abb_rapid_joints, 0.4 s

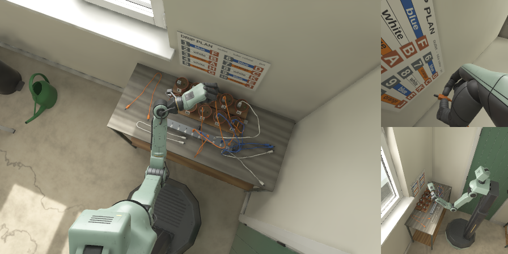R joints -15 20 111 -79 -70 34, 685 -85 357, 39 -77 -51, 47 -31 83, 0, tips 22 41 128, 26 66 130, 8 54 76, -13 52 68. Torso joints 594. Base. Camera 231 -148 1519, 22 10 -97, 38 -92 0
MoveAbsJ [-15.0,20.2,111.1,-79.4,-70.2,33.8], vmax, fine, tool0;
g_MoveTo 0.2;
Set_thumb [22.2,40.8,128.4];
Set_index [25.6,66.4,130.4];
Set_middle [8.2,53.9,75.9];
Set_ring [-13.3,52.0,67.6];
Set_torso [593.9];
Set_base [0.0,0.0,0.0];

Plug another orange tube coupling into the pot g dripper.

MoveAbsJ [-18.4,18.7,105.8,-76.9,-65.8,24.4], vmax, fine, tool0;
g_MoveTo 0.0;
Set_thumb [22.8,49.0,124.8];
Set_index [26.2,58.3,125.7];
Set_middle [8.3,53.9,75.8];
Set_ring [-13.3,51.4,67.5];
